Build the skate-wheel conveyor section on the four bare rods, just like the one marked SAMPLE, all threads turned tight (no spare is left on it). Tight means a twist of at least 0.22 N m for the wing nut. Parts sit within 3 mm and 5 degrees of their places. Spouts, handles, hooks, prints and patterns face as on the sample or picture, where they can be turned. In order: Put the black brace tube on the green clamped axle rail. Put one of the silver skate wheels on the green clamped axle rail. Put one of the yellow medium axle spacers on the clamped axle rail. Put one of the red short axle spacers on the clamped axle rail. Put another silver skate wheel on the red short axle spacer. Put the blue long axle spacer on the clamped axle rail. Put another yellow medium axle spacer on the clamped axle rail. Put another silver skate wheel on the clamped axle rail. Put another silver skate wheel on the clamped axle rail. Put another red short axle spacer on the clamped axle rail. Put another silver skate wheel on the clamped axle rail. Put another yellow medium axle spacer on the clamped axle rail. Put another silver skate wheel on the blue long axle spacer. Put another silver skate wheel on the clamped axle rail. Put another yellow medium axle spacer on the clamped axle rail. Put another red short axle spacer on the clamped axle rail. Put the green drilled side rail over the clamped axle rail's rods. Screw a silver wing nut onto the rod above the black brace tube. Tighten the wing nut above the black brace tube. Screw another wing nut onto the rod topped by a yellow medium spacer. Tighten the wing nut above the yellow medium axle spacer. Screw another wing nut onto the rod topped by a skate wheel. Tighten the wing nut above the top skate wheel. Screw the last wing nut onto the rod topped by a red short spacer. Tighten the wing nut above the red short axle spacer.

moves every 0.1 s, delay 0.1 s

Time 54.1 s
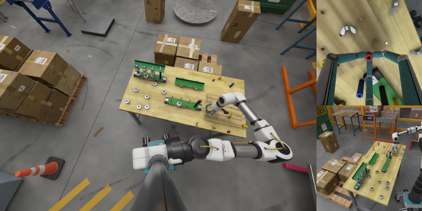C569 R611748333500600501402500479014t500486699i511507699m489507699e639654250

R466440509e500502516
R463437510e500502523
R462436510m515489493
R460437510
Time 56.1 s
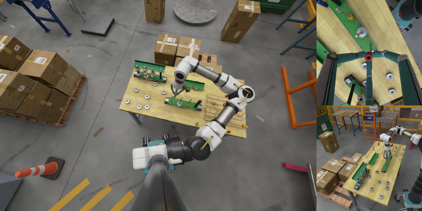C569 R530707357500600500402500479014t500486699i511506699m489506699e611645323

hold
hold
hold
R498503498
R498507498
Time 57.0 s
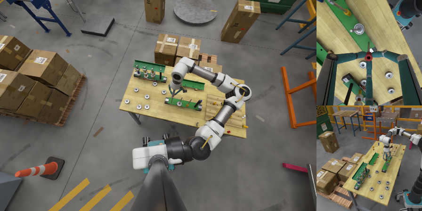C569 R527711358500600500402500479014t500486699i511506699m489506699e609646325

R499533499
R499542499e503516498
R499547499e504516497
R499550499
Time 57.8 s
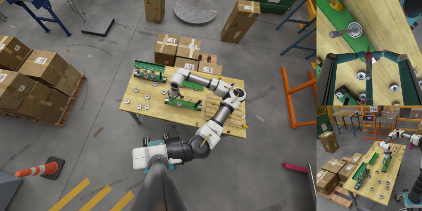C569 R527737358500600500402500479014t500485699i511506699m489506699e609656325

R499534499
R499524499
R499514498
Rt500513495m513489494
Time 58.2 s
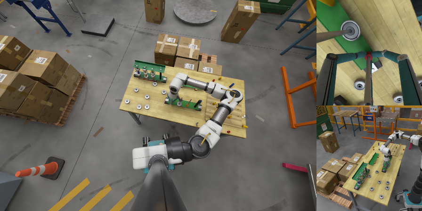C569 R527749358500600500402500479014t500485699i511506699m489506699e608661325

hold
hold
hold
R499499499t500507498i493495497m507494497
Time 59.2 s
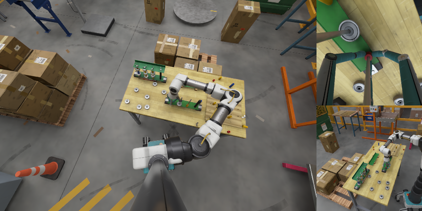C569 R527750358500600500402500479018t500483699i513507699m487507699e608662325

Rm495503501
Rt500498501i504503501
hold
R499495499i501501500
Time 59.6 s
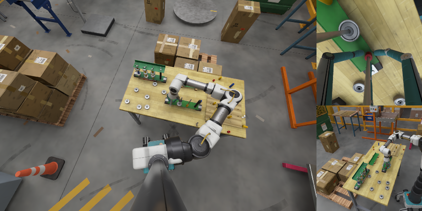C569 R527751358500600500402500479030t500478699i519510700m482510699e608662325

R499489499
R499478499
R499466499e504485498
R499453499e504480498
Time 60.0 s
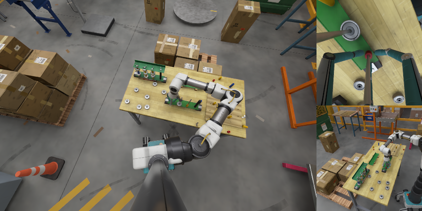C569 R527747358500600500402500479031t500478700i519511699m481510699e608661325

R499442498e505476497
R499435498e504475497
R499432499e502474498
R499433499
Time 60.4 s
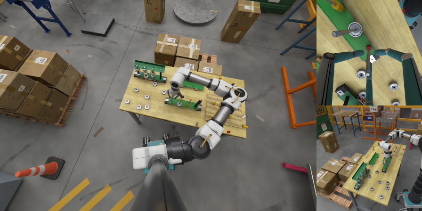C569 R527729358500600500402500479031t500478700i519511699m481510699e609654325

R499438499
R499447498
R499459498
R499472499
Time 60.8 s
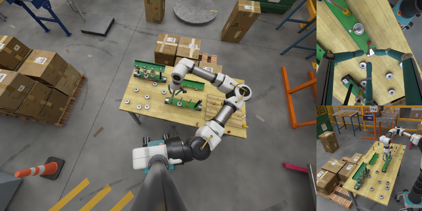C569 R527710358500600500402500479031t500478700i519511699m481510699e609646325

hold
R499493499
hold
hold
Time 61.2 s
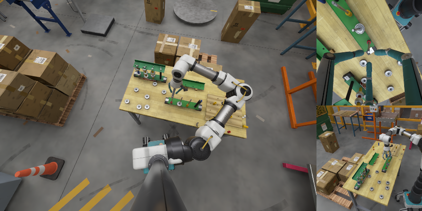C569 R527705358500600500402500479031t500478700i519511699m481510699e609644325

hold
R497504502t500495500i504503500m495503500
R495510507t500489500i509506500m490506500
R491521515t500486500i512507500m487508500
R487530522t500490500i509505500
R483540529
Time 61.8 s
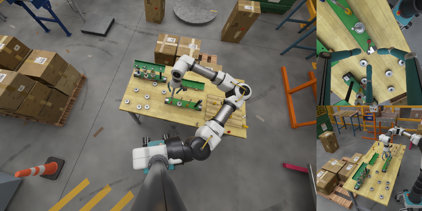C569 R526708359500600500402500479052t500467700i528516699m472516700e607645326

R481547533e480517517
R479551536
R479552537
R479554536
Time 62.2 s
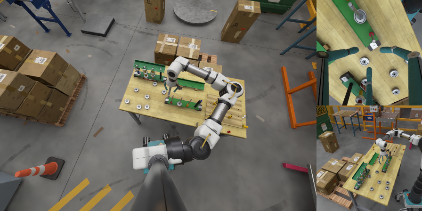C569 R521722369500600499402500479062t500463700i532519699m468519699e601650332

R479553536
R480549534
R482544531
R486534524
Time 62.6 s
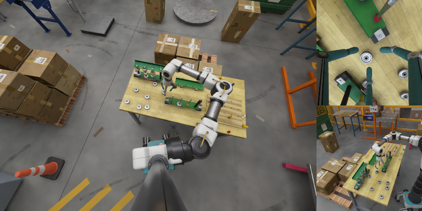C569 R515739381500600499402500479062t500463700i532519699m468519699e592657338

R490525517
R493514510
hold
hold
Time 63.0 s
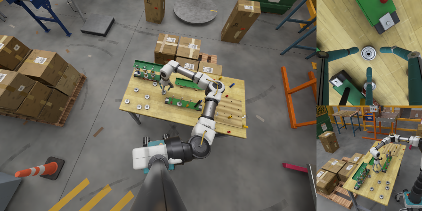C569 R512748388500600500402500479062t500463700i532519699m468519699e586662340

hold
hold
R499506500
R500514500
R500520500
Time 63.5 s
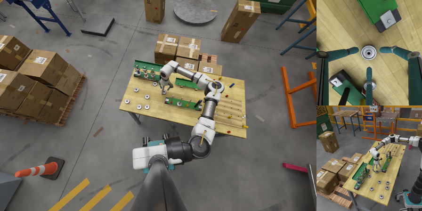C569 R511749388500600500402500479062t500463700i532519699m468519699e585662341

R500520500
R499515499
hold
hold
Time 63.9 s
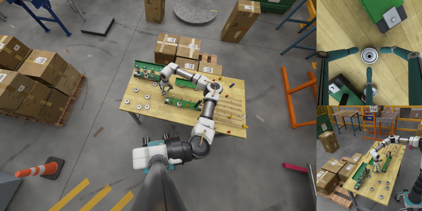C569 R512755389500600500402500479062t500463700i532519699m468519699e584665340

hold
hold
Rt500503500i498499500m502499500
Rt500505500i496497500m504498500
Rt500506500
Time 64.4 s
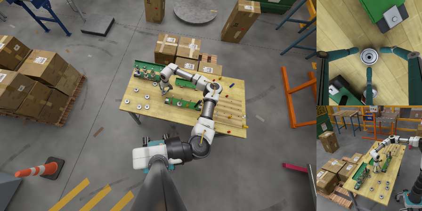C569 R511756389500600500402500479059t500464700i531518699m468518699e584666340

Rt500506500i496497500m504497500
Rt500506500i496498500m504497500
Rt500506500i496498500m504497500
Rt500501500i499500500m504498500
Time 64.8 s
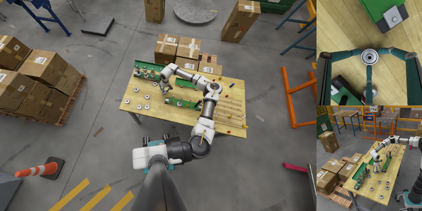C569 R511756389500600500402500479047t500472700i526515700m473515699e584666340

Rt500502500i499499500m501500500
Rt500507498i492495498m508496498
Rt500513496i485491496m514492496
R499498499t500515495i481489494m518489494
R499493498t500513496
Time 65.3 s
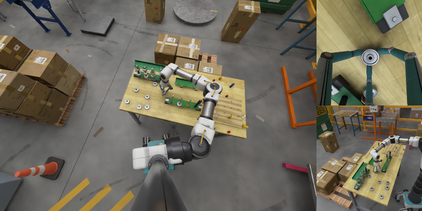C569 R511756389500600500402500479043t500475699i525515699m475514699e584666340

R499487498i481488494
R500477497t500512497m518490495
R502467495m518491495
R506456486e515478495
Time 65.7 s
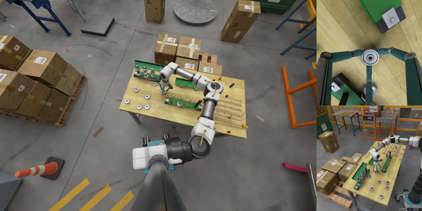C569 R512753388500600500402500479042t500476699i525515699m475514699e585665340

R511447477
R514441470
R517438466
R517437466
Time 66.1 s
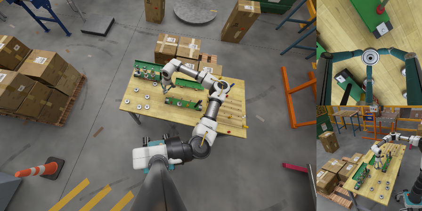C569 R515737382500600501402500479042t500476699i525515699m476514699e591657338

R517437465
R517438465
R518439464
R519451462e525479479
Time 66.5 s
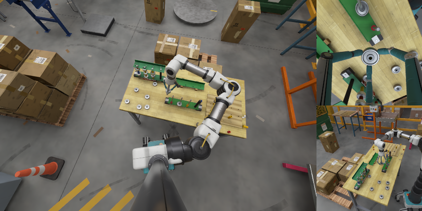C569 R520718372500600501402500479042t500476699i525515699m476514699e599649333

R520465461
R517482465
R514494471
R508499482
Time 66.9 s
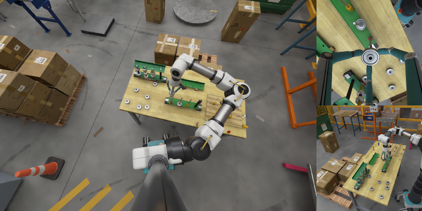C569 R526707361500600501402500479042t500476699i525515699m476514699e607644327

hold
hold
Ri481489494m519492495
hold
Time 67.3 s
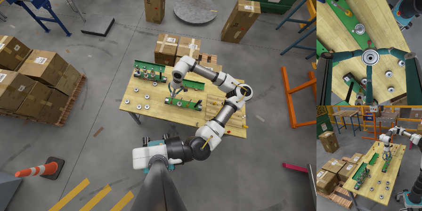C569 R528707358500600500402500479042t500476699i525515699m476514699e609644324

hold
R501503499
R502507500
R502510500
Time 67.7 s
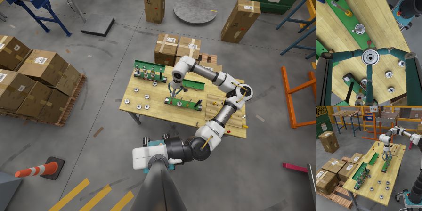C569 R528708358500600500402500479042t500476699i525515699m476515699e609644324

R501513500
R499520499
R499529498
R499538499t500511497i481490494
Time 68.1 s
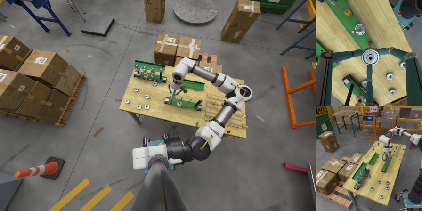C569 R529712358500600500402500479042t500476699i525515699m476515699e610646324

R499545499
R499550499
R499552498
R499550499
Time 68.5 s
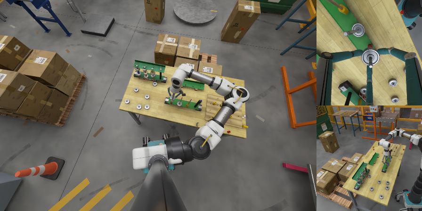C569 R529727358500600500402500479042t500476699i525515699m476515699e610652324

R499546499e500517499
R499537499t500511498i480490494e500513499
R499527498e500509499
R499515498e502505498
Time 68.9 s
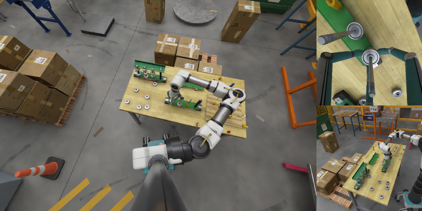C569 R529741358500600500402500479042t500476699i525515699m476515699e610657324

hold
R499501499
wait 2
Rt500505499i490495498m510496498
Rt500499500i500500501m500500501
Ri501500500m499500500
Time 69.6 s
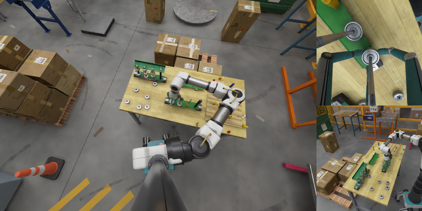C569 R529744358500600500402500479043t500475699i525515699m476515699e609658324

Rt500498500i501501500m499501500
Rt500498500i501501499m499501499
Rt500498500i502501500m498501500
Rt500492500i505503500m494503500
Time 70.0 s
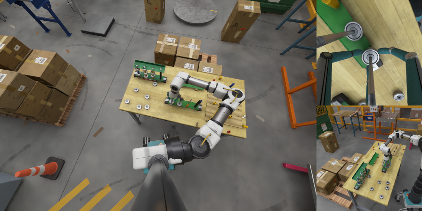C569 R529744358500600500402500479047t500473699i527516700m474516700e609658324

Rt500492500i504502500m495502500
Ri502501500m497501500
hold
R499495499
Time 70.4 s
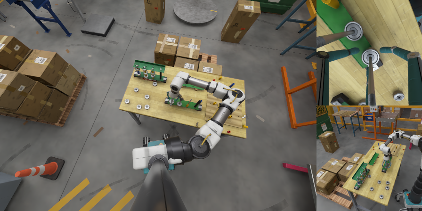C569 R529744358500600500402500479060t500464699i531519700m469518699e609658324

R499488499i500499500
R502476499500498500500
R508463499500495500500
R516451499500491500500
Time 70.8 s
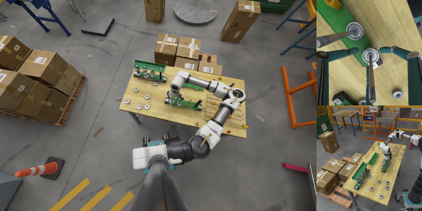C569 R529740358500600500402500478060t500464699i532518700m469518699e610657324

R525442499500487500500
R532438499500484500500
R537438499500481500500
R544445499500477499500
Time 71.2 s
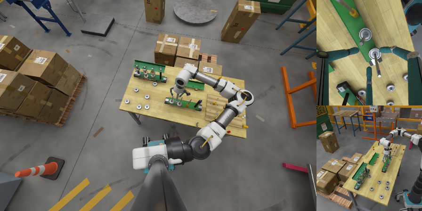C569 R535726358500600500406500467060t500464699i532518700m469518699e615652319

R553457500500472499500
R560471500500469499500e530494456
R564483500500467499500
R566493500500466499500
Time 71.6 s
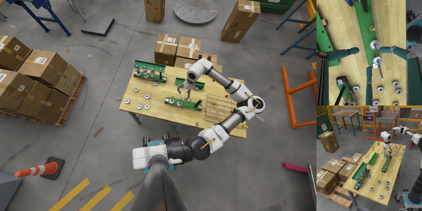C569 R551711359500600500418500443060t500464699i532518700m469518699e623648308

R567501500500465499500
R565512500500465499500
R562524500500467500500
R555538500500470499500
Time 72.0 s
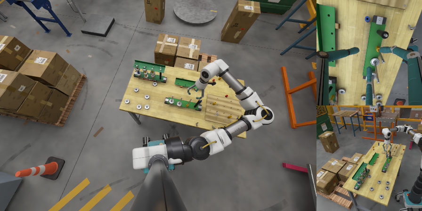C569 R574712359499600500448500415060t500464699i532518700m469518699e631650294

R548549500500474499500
R541555500501478499500
R536555500501481499500
R529548499501485500500
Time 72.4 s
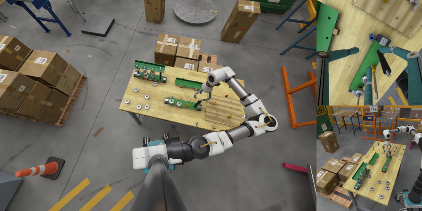C569 R589727360500600500473500404060t500464699i532518700m469518699e634653284

R522537499501488500500
R514524499501492500500
R507512499
hold
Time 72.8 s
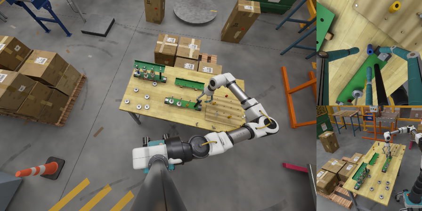C569 R596739360499600500486500401060t500464699i532518700m469518699e635654281

hold
hold
R499504498t500502500i497499500m502499500
R499510498t500508500i492496500m507496500
R499520498t500512500i489494500m510494500
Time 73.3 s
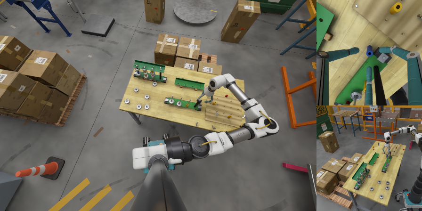C569 R596740360500600501487500401057t500465699i530517700m470517700e636654280

R499525499t500502499i496498499m504498499
R499525499t500507498i491494497m510495497
R499521499t500503500i498499500m503498500
R499513498t500504500i495497500m504498500
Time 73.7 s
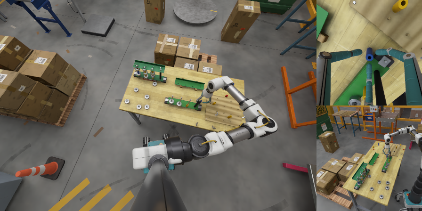C569 R596747360500600500487500401039t500473698i522513699m478513698e635655281

Rt500498502i502501502m498501502
R499501499500500500500t500501500i498499500m502499500
Rt500500501i502501501m499500501
Rt500501500i501501500
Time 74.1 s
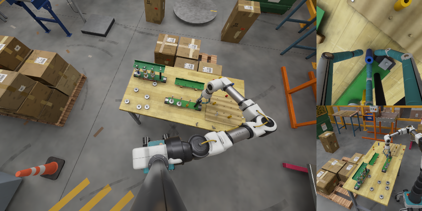C569 R596751360500600500487500401032t500477699i519511699m481511699e635656282

hold
Rt500503500i497498500m503499500
Rt500505500i496497500m505498500
Rt500505500i496497500m505497500
Rt500505500i496498500m504497500
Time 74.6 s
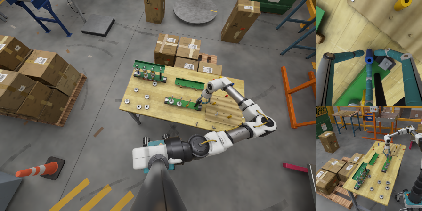C569 R596751360500600500487500401028t500480700i517510700m483510700e635656282

Rt500505500i496498500m505497500
Rt500505500i496498500m505497500
Rt500505500i496498500m505497500
Rt500503499i496498498m504498498
